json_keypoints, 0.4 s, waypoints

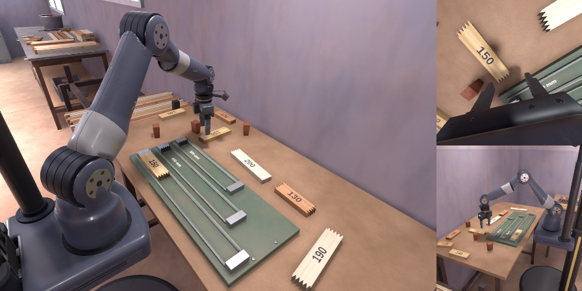R 561 246 82, 2 -1 -100, -31 -95 0, 68. Base. Camera 41 -514 590, 52 66 -54, 80 -60 2
{"arm": {"points": [558.3, 246.9, 202.0, 574.1, 287.8, 82.0, 547.2, 204.1, 82.1]}, "base": [0.0, 0.0, 0.000]}

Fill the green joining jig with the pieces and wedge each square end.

{"arm": {"points": [626.4, 264.3, 202.1, 626.1, 308.2, 82.1, 628.1, 220.4, 82.1]}}
